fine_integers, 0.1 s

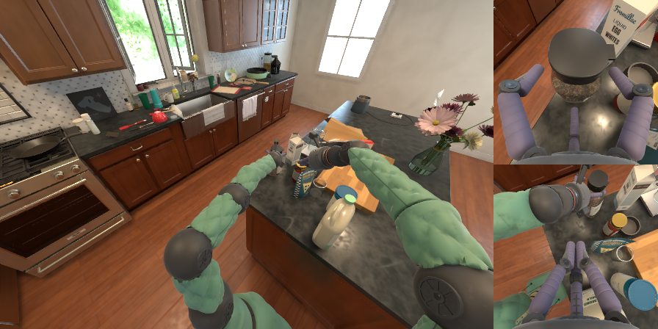R 595 242 342, 25 66 -71, 94 2 35, 4. L 748 461 160, 73 38 -57, 65 -63 41, 102. Camera 38 59 811, 55 50 -67, 67 -74 0
59547,24231,34191,-17398,-20413,-10483,422,74831,46135,15963,24221,13354,14471,10200

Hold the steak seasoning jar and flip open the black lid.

59564,24244,34197,-17394,-20416,-10476,711,74825,46124,15961,24222,13358,14458,6196
